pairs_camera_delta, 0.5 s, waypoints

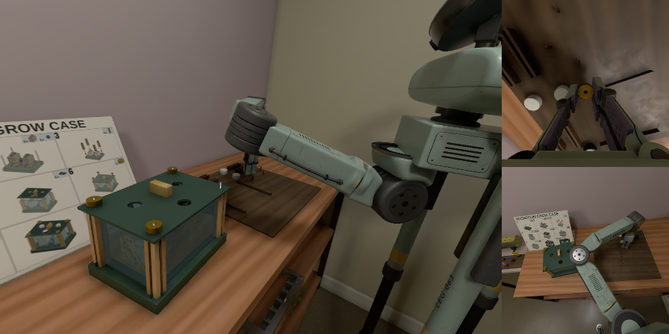R -10 7 936, -11 93 34, 57 34 -74, 22. Base. Camera 395, 11 -93 -34

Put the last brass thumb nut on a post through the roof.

position x=-5 y=-38 z=-73 rotation rx=+3.3 ry=-30.8 rz=-11.1 grip=-10 | base forward=+0 left=+0 turn_left=+0.0
